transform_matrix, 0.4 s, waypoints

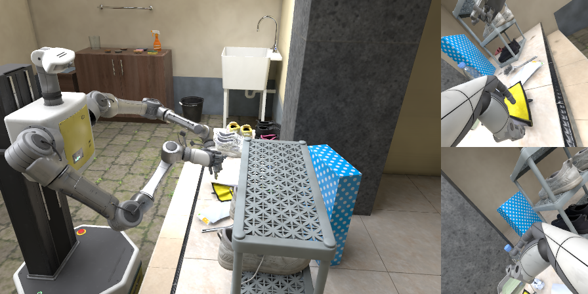R 674 185 301, 67 69 -26, 72 -70 0, 12, tips 15 31 134, 17 70 136, 7 47 81, -10 44 72. L 620 375 76, 7 -12 -99, -50 85 -14, 32, tips 13 -17 134, 16 -84 135, 7 -47 80, -11 -44 72. Camera 750 -1083 972, -6 89 -45, 100 7 2
right matrix: 0.184 0.718 0.671 0.674 0.188 -0.696 0.693 0.185 0.965 -0.001 -0.263 0.301; gripper: 0.012; thumb: 0.015 0.031 0.134; index: 0.017 0.070 0.136; middle: 0.007 0.047 0.081; ring: -0.010 0.044 0.072
left matrix: -0.863 -0.500 0.072 0.620 -0.506 0.854 -0.122 0.375 -0.001 -0.142 -0.990 0.076; gripper: 0.032; thumb: 0.013 -0.017 0.134; index: 0.016 -0.084 0.135; middle: 0.007 -0.047 0.080; ring: -0.011 -0.044 0.072

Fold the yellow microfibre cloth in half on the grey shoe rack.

right gripper: 0.011; thumb: 0.016 0.031 0.134; index: 0.016 0.071 0.136; ring: -0.010 0.044 0.071
left matrix: -0.863 -0.501 0.068 0.620 -0.505 0.855 -0.114 0.374 -0.001 -0.133 -0.991 0.061; gripper: 0.026; thumb: 0.014 -0.022 0.134; index: 0.016 -0.080 0.135; ring: -0.010 -0.044 0.071
